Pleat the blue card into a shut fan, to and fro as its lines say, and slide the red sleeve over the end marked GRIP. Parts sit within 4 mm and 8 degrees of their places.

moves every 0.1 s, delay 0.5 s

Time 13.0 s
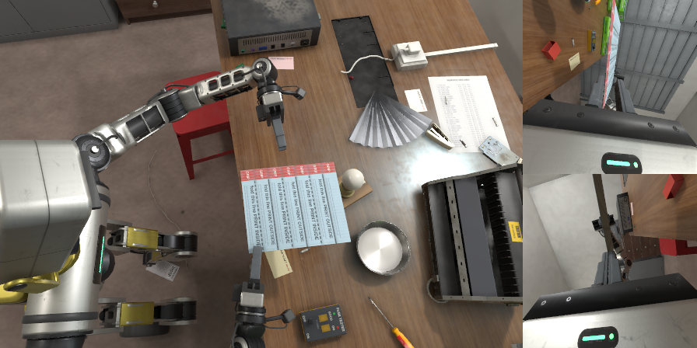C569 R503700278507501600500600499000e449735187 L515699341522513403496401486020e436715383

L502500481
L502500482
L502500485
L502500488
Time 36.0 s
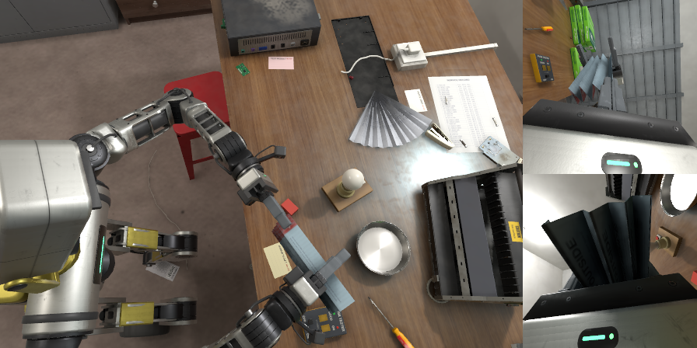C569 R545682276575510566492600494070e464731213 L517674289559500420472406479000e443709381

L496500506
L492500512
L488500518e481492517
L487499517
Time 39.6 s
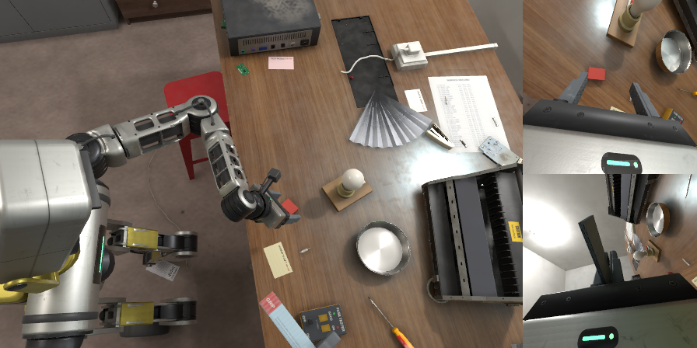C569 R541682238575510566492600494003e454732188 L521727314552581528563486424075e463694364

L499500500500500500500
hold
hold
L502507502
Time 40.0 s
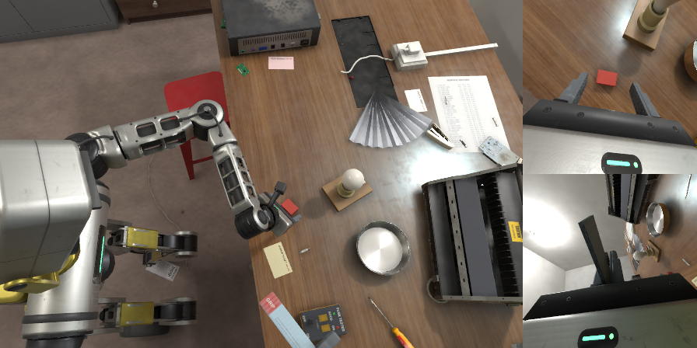C569 R541682238575510566492600494003e454732188 L521735317543580542570500429075e467690359

L504515504
L505521506
L505523506
L505521505
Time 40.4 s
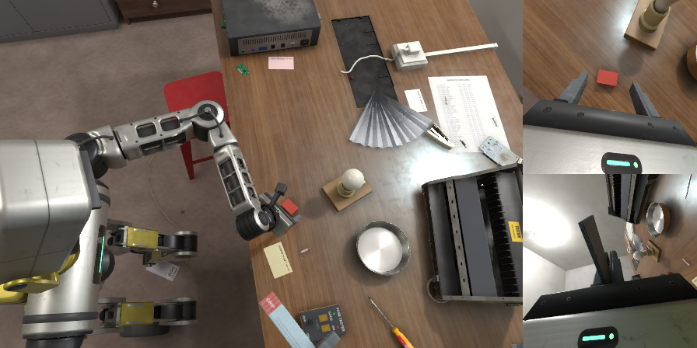C569 R541682238575510566492600494003e454732188 L521735317543580542570500429075e467690359

L504515504
L502508502
hold
hold
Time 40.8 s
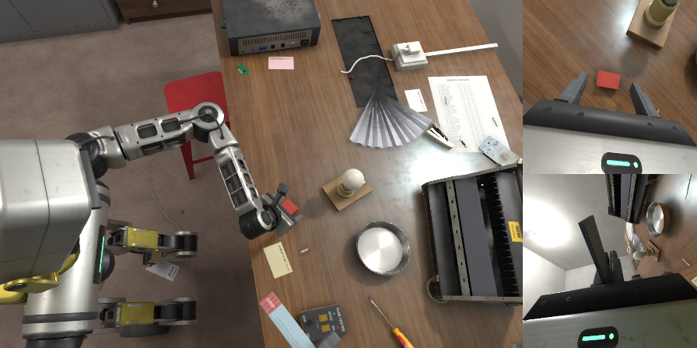C569 R541682238575510566492600494003e454732188 L523743319543580542570500429075e466694359

L500499500500500500460
L500499500500500500460
L500500500500500500460
L500500500500500500490
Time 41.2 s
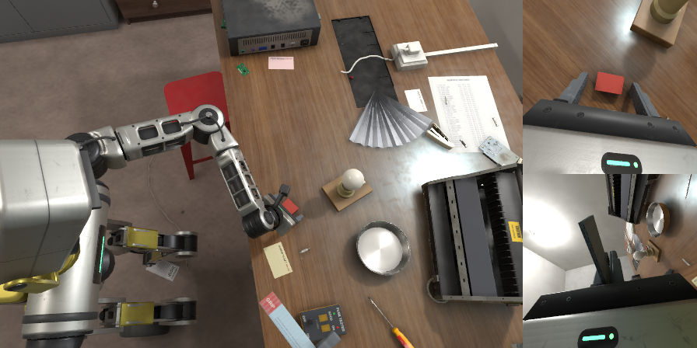C569 R541682238575510566492600494003e454732188 L524747320543580542570500429075e466695359

R500500501 L500499500500500500490
R501502507499499500500 L500491500500500500490
R502505515 L500482500500501500500
R503508525498498500500 L498473501499503500500
R503511534497498499500 L497468502499506499500
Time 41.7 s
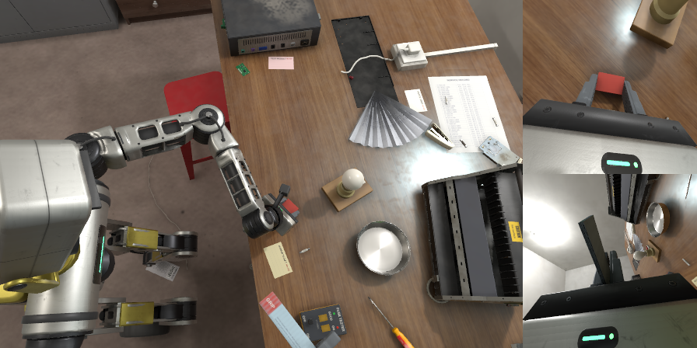C569 R541682238575510566492600494003e454732188 L524747320543580542570500429043e466695359

R503512538497498499500 L495471504498512498500
R504513539497498499500 L493478505497516498500
R505513540497497499500 L493484505497518498500
R504513540497497499500 L493488505497518498500
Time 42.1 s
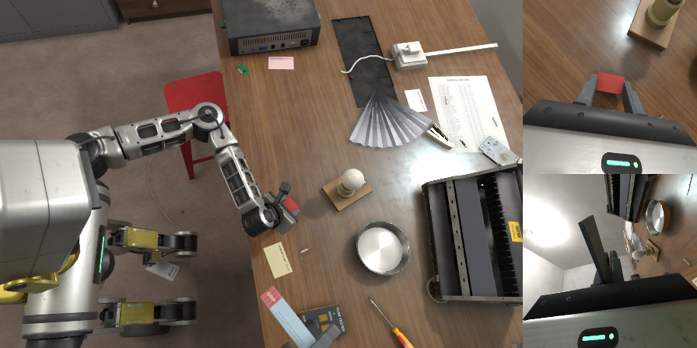C569 R541684242574510567492599493003e455732190 L524742320543580541569500428043e466694360

R504513539497498499500 L492490505497518498500
R504513539497498500500 L491490504497518497500e476493528
R504513539496497500500 L491491504497518497500
R504513539496497499500 L491492505498518498500
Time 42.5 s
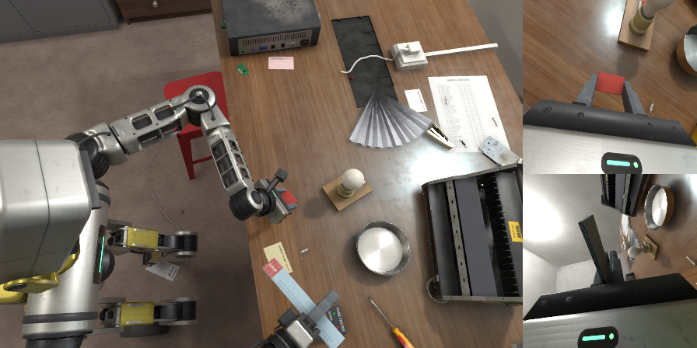C569 R542689259572512569494599488003e457734198 L522730322553580529554495416043e461688369

R504513539497498499500 L491492505497518498500
R504513539497498499500 L491492504497519498500
R504513540497497499500 L491491504497519497500
R504513539497497499500 L490492504497518498500
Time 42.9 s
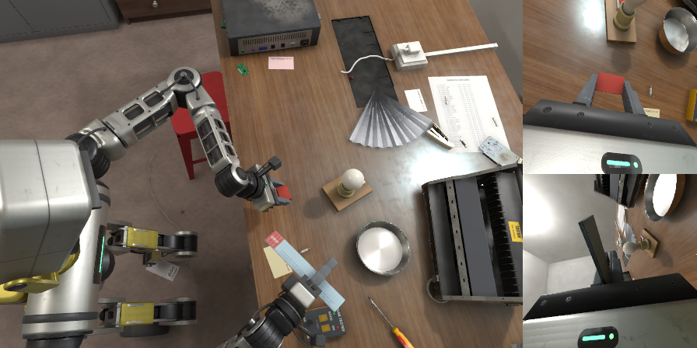C569 R544695277569515571496598483003e459734208 L518726324562578510528490405043e452686380

R504513537497498500500 L490492505497518498500
R503511534497498500500 L490491505497518497500
R502508526498498499500e504493513 L489491505497518497500
R502506517e503495507 L489491504497518498500
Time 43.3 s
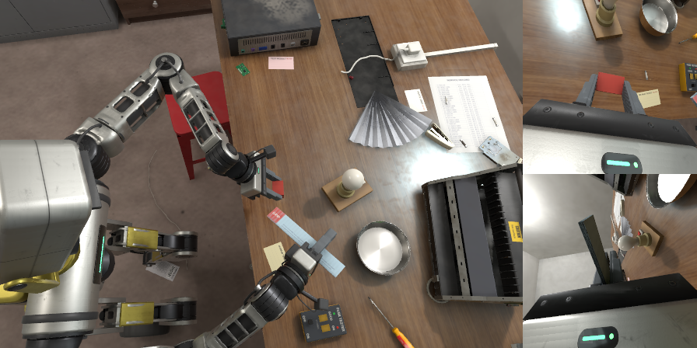C569 R546702297566518573499597477003e462732220 L513721326564575487497485401043e437684392

R501503508 L489491504497518498500
L489491505497519497500
L490491504498519497500
L493491502498517498500
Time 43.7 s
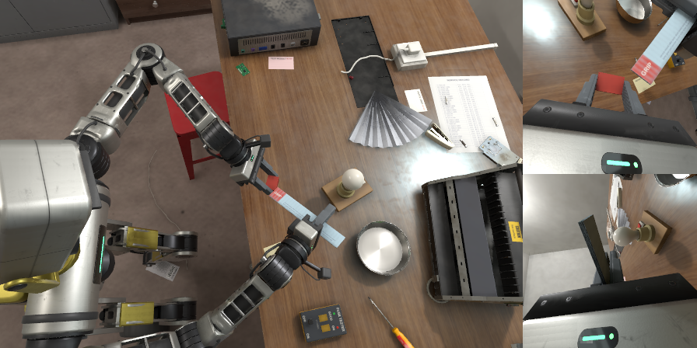C569 R547706311564520574500596473003e463729229 L508718328561572466470482406043e425683397

L500493496498512499500
L507496492499506500500
L506498493
hold
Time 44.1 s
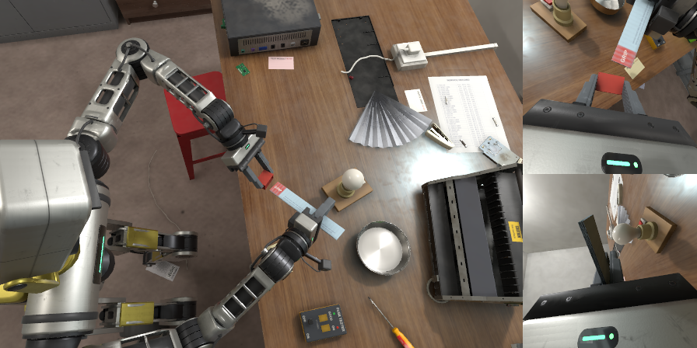C569 R547707313564520575501596473003e464729230 L504714330552568448444480419043e417682400

R500500500499500500500 L500500500500500499500
hold
hold
L505499495500501500500
